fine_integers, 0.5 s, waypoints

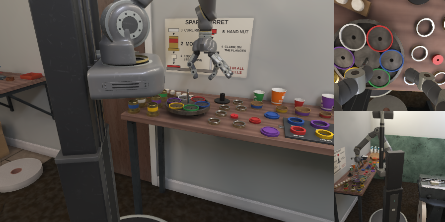R 388 379 188, 0 -1 -100, 89 -46 0, 50, tips 0 -38 176, 30 125 157, 0 35 178, -30 125 157. Base. Camera 115 -693 458, 8 92 -39, 100 -9 -1
38847,37939,18829,26819,16297,-84,5049,0,-3829,17597,3034,12453,15673,0,3550,17790,-3034,12453,15673,0,0,0

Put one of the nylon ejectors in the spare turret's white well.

36648,50715,9700,21004,23356,84,5087,0,-3806,17565,3034,12457,15667,0,3583,17797,-3034,12458,15667,-2,0,3
